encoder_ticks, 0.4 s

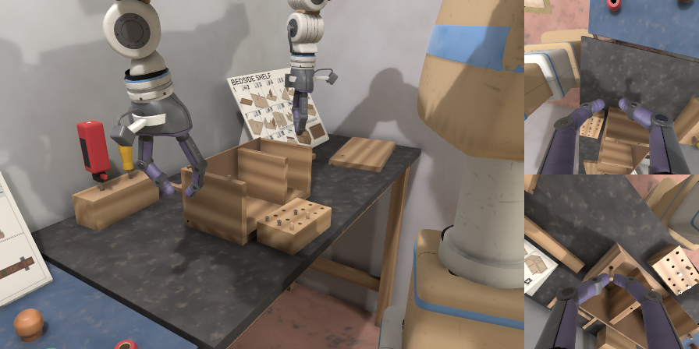R joints 100 52 -120 101 -66 2 21, 378 -378 177, 2 2 -100, -45 89 1, 2, tips 0 -10 145, 0 9 146. L joints 91 5 -105 61 -70 17 -33, 449 86 192, -8 -20 -98, 100 -2 -7, 20, tips 0 19 146, 0 -18 147. Torso joints 604. Base. Camera 145 582 430, 30 -88 -36, -95 -33 0
3191,2641,688,3198,1296,2067,2289,2,0,-10,145,0,9,146,3081,2106,855,2740,1255,2244,1676,20,0,19,146,0,-18,147,604,0,0,2048

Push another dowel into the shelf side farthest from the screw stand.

3172,2669,688,3210,1331,2043,2272,0,0,-1,141,0,-5,140,3081,2106,855,2740,1255,2244,1675,20,0,19,146,0,-18,147,604,0,0,2048
